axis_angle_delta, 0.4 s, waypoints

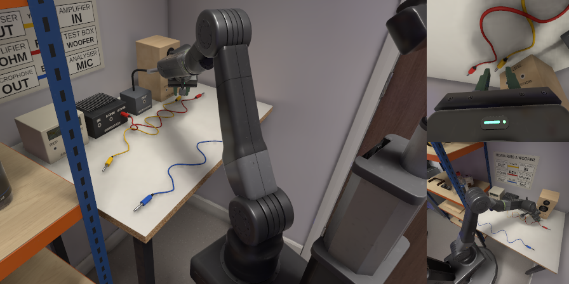R 699 -229 46, 47 -29 -83, 53 85 0, 35. Camera -209 439 573, 59 -57 -56, -66 -75 7

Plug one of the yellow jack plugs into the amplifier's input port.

position: 2.2 -0.3 -2.4; rotation: 0.25 0.45 0.86 11.2; gripper: 4.1
